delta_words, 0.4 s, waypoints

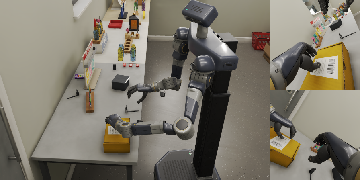R -12 969 1381, -57 82 0, -82 -57 -1, 56, tips 15 11 125, 21 82 125, 4 82 125, -13 83 121, -27 84 109. L -129 1066 1245, -23 87 44, 41 50 -77, 31, tips 17 -24 125, 21 -71 126, 4 -71 125, -13 -70 122, -27 -73 109. Base. Camera 1172, 0 55 84, 100 1 0

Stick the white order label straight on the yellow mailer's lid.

R right 0 tipaway 0t500500500i500500500m500499500l500500500 L right 13 down 3 tipaway 0 open 1t499502500m500499499r500500500l500500500 B500500500
